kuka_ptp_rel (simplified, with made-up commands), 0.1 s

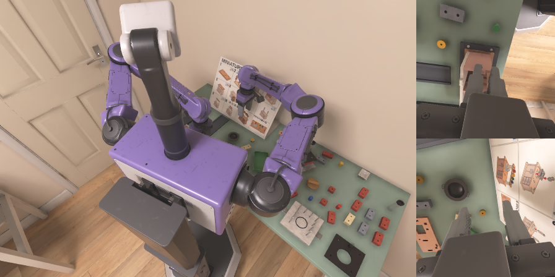R joints 102 11 71 71 -46 -93 11, 561 -15 139, 0 0 -100, 96 -28 0, 51. L joints 121 35 56 136 -61 -74 3, 315 96 116, 0 1 -100, -95 32 1, 13. Torso joints 800. Base. Camera -178 -234 865, 54 32 -78, 46 -89 -5

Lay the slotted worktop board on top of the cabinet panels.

L: PTP_REL {A1 -1.60, A2 -4.89, A3 1.28, A4 -2.49, A5 -0.39, A6 0.98, A7 1.64}
L: GRIP(52.8)
